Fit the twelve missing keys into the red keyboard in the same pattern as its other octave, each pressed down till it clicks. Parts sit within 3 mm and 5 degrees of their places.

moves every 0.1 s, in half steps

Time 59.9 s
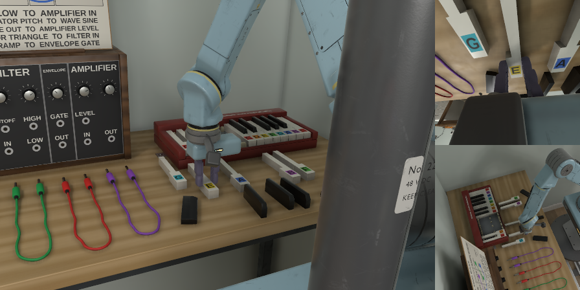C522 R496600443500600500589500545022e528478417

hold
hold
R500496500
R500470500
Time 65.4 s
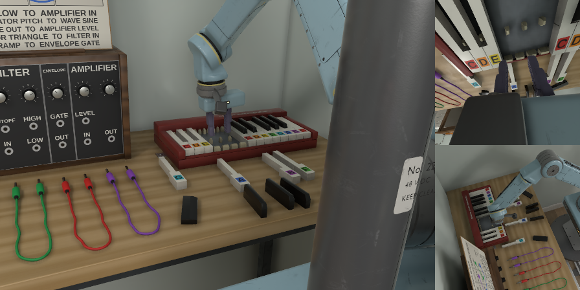C522 R504587483507600503590492544031e534488428

R616490460497498505500
R617496455497498505500
R621498454497500505500
R619500457496498507500
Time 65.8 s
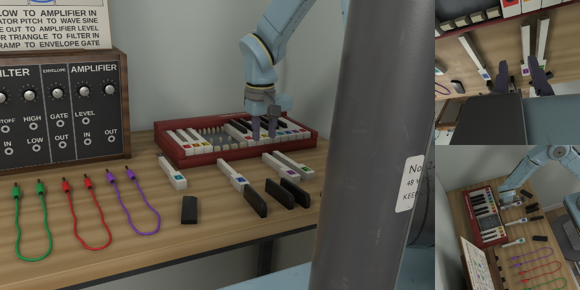C522 R530586474503600501589496545031e552479422

R619506457
R609514459497500505500
R568532473
R527548491
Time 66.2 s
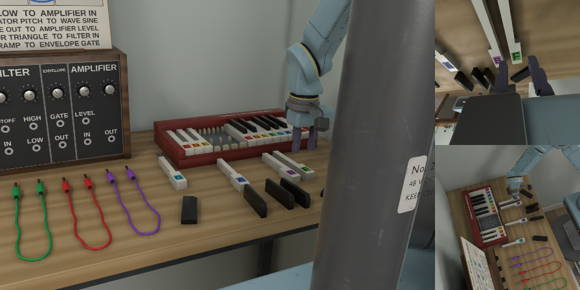C522 R548591467500600500589500545031e566476418

R504538499
hold
hold
hold
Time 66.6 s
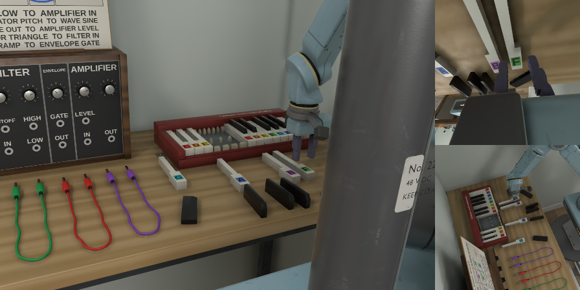C522 R549594466500600499589500545031e566478420

hold
hold
hold
R500514500500498500500
R500526498
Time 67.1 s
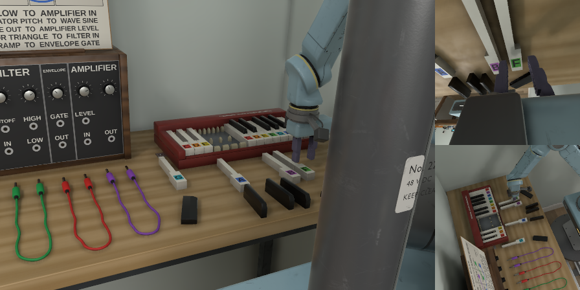C522 R548596466500600499589500546031e566479421

R502528500
R502520501
R500512502
hold
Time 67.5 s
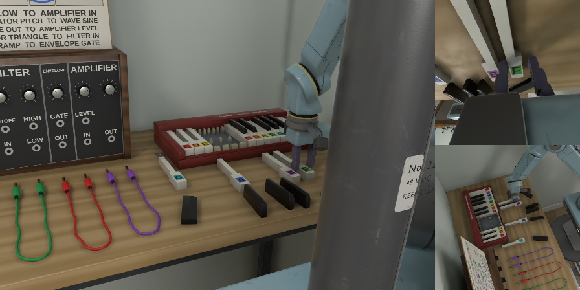C522 R549600467500600499589500546031e566482424

hold
hold
R500498500498500500469
hold
R500500500500500500500
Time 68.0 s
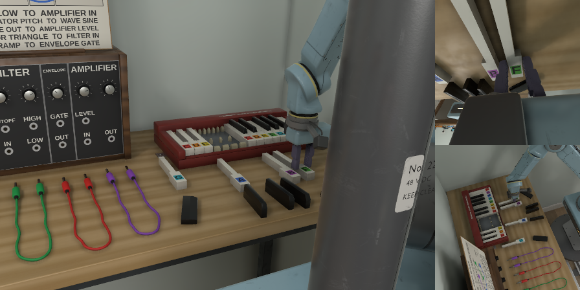C522 R549600467500600499589501546022e566482424

hold
hold
hold
R500488500
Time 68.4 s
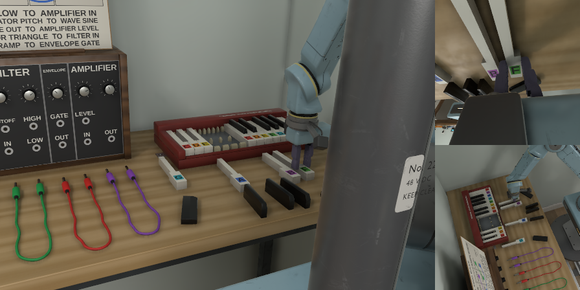C522 R549600467500600499589500546021e566482424

R500462500
R496432501
R484412504e503458454
R458420514
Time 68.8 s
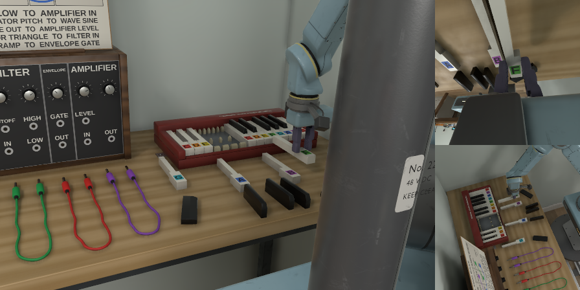C522 R547587467500600499589500546021e566475416

R425450528
R398480539
R391496541500502500500
R392500540
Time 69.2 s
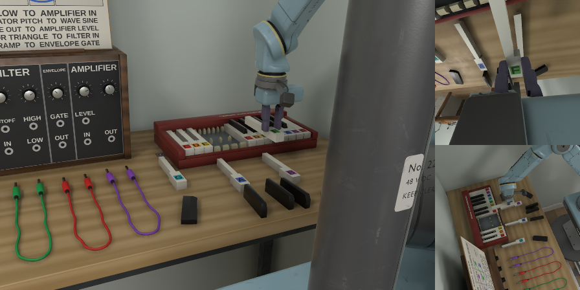C522 R528580474500600499589500545021e556476419

R392502540
R392502540
R394506538500502502500
R415516531
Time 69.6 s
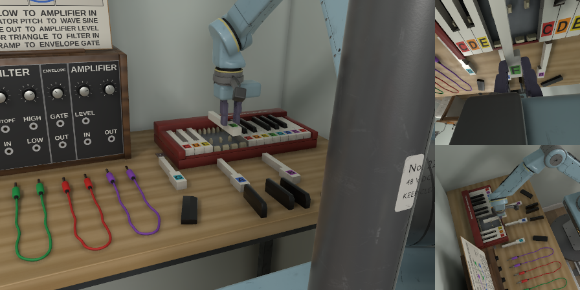C522 R505581483500600499589500545021e542484427

R447532519
R478530510502500500500
R493516504
hold
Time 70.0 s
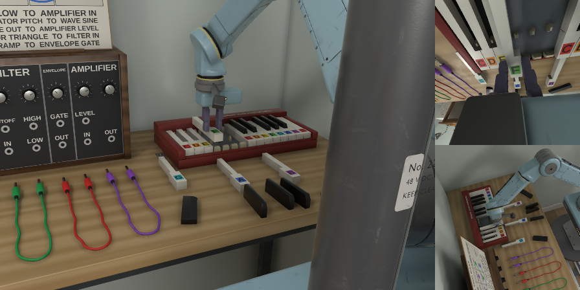C522 R498586486500600500590500544021e537489430

hold
hold
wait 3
R499506502
R499510506
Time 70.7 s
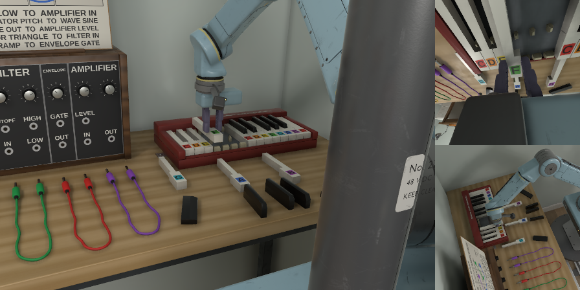C522 R498587486500600500590500544021e537490430

R499514506
R500514502
R498516500
R498516500
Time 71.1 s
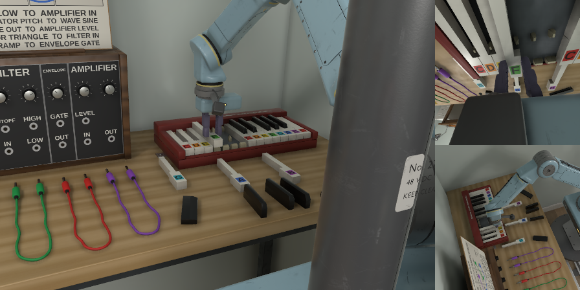C522 R498590486500600500590500545021e536492432

R500516500
R500512500
R500508500
hold
